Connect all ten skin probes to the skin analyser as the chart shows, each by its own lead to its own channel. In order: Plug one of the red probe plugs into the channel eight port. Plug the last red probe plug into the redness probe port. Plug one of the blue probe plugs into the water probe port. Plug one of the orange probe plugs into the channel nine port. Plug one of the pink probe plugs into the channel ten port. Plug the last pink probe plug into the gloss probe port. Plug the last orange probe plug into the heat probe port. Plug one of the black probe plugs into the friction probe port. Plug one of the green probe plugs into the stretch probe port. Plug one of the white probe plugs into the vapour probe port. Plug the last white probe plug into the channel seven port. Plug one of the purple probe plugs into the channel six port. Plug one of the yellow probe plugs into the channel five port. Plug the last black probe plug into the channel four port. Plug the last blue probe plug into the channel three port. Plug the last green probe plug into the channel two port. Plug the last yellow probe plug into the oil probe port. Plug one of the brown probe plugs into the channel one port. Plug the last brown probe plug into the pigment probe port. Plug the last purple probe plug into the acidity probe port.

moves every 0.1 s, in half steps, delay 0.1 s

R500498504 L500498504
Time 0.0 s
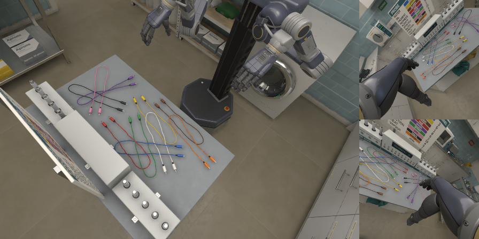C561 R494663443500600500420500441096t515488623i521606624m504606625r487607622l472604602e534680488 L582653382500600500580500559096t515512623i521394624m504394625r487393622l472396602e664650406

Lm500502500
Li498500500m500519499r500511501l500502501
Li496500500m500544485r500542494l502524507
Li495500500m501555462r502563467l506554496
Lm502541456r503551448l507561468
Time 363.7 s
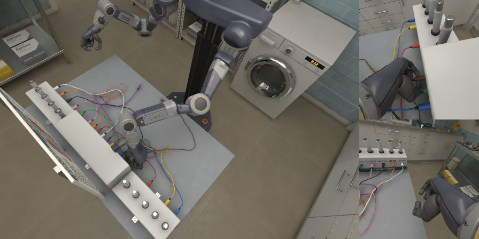C561 R405715467509591459402500479010t517529607i517565608m507544574r490541566l479539560e469721531 L469736315459588478417474549001t514465606i518443608m507455563r490457556l478458551e540684369

L494498488
L494498488
hold
L498500492498504501500
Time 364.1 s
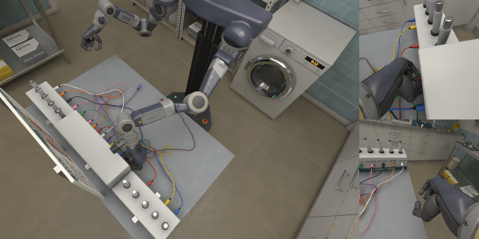C561 R405715467509591459402500479010t517529607i517565608m507544574r490541566l479539560e469721531 L469736315460589477416474547001t513465605i518442608m507455563r490457556l478458551e537683370

L503500496498510501500
L506500499500518500500e528504484
L508500503500520500500
L508500503500512500500t505480488m500500499
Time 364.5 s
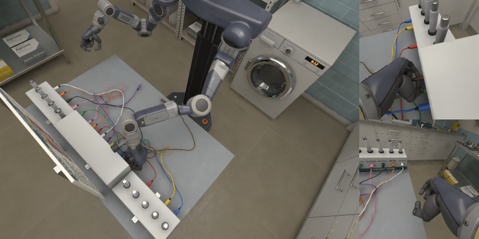C561 R404715466509591459402500479010t517529607i517565608m507544574r490541566l479539560e469721531 L469736315457588481422474557001t516465606i518443608m507455563r490457556l478458551e543685367

hold
Lt503483490i503516490r500500499l500500499
Lt502487493i502512493m500499499l500499499
Lt501492496i501508496
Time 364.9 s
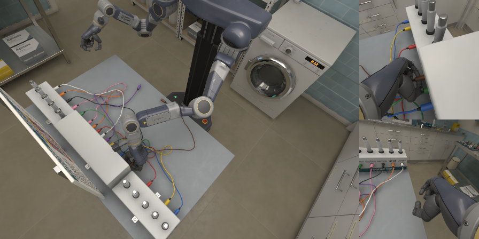C561 R404715467509591459402500479010t517529607i517565608m507544574r490541566l479539560e469721531 L470736315457589482422474558001t517465606i521443608m507455562r490457555l478458550e544685366

Lt500497499i498504498m499500500l500500501
L501498502500502500500t499500500i494500499m500501501r500500501
Lt500502500i499498499
Lt500503500i499497499
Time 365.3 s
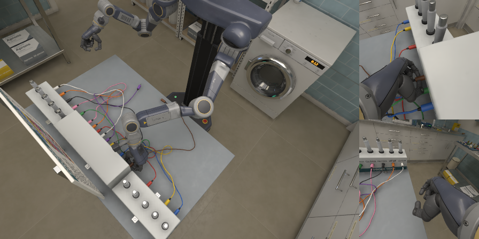C561 R404715466509591459402500479010t517529607i517565608m507544574r490541566l479539560e469721531 L470736315457589482423474558003t516466607i519442609m506455562r490457556l478458551e544685366

Lt500505500i499496499
Lt501506502i499494500m500501505r500501502l500500501
Lt501506501i499496500m500501506r500502506l501503503
Lt502504500i500498500m500500506r500501505l501503505
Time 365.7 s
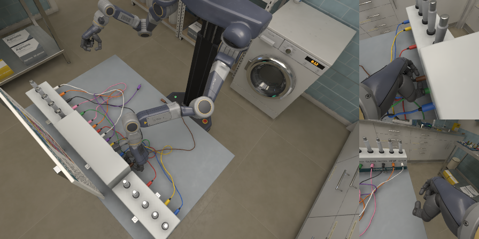C561 R405715466509591459402500479010t517529607i517565608m507544574r490541566l479539560e469721531 L470736315457589482423474558010t517471607i518436608m507456565r490458557l478458552e544685366

Lt501503499m500500506r500501503l501502505
Lm500500505r500500502
Lt500501500m499500504r500500502l500499503
L503494501r500500502l500500502
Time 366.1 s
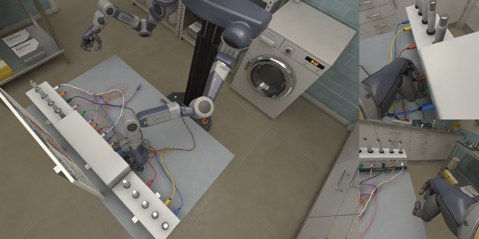C561 R404715466509591459402500479010t517529607i517565608m507544574r490541566l479539560e469721531 L470736315457589483423474558013t518474606i518435608m506456573r490459563l478461558e544685366

L507484501m500500501r500500502
L513472504500502500500t500498500
L518468518497510499500t500497500r500500502l501500501
L523470533497518499500r500501501
